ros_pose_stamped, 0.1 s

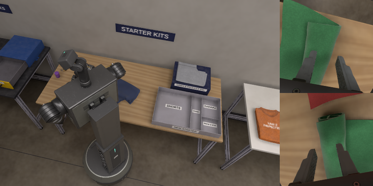R 563 -113 77, 28 19 -94, -77 -54 -34, 37. L 477 32 76, 27 19 -94, 77 54 33, 37. Base. Camera -717 313 1681, 40 -42 -81, -68 -73 5
right_pose: {position: {x: 0.5625, y: -0.1133, z: 0.0768}, orientation: {x: -0.874, y: 0.454, z: -0.079, w: 0.152}}
right_gripper: {position: 0.0369}
left_pose: {position: {x: 0.4769, y: 0.0316, z: 0.0760}, orientation: {x: 0.453, y: 0.875, z: 0.150, w: 0.078}}
left_gripper: {position: 0.0368}
base: {forward: 0.0000, left: 0.0000, turn_left: 0.000}

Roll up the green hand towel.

right_pose: {position: {x: 0.5650, y: -0.1085, z: 0.0772}, orientation: {x: -0.876, y: 0.450, z: -0.082, w: 0.154}}
left_pose: {position: {x: 0.4781, y: 0.0356, z: 0.0758}, orientation: {x: 0.449, y: 0.876, z: 0.155, w: 0.077}}
base: {forward: -0.0016, left: 0.0000, turn_left: -0.001}
